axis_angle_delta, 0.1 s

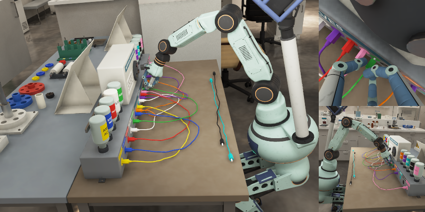R 544 -256 62, 51 -11 -85, -5 -99 10, 19, tips 0 -20 146, -11 -6 127, -17 12 147. Base. Camera 560 1313 767, -4 -88 -47, -99 9 -9

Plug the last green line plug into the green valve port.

position: -1.2 0.2 0.5; rotation: -0.49 0.12 0.86 7.1; gripper: 2.0; thumb: 0.0 -0.3 0.0; index: 0.0 0.0 0.0; middle: 0.0 0.0 0.0
base: 0.0 0.0 0.0
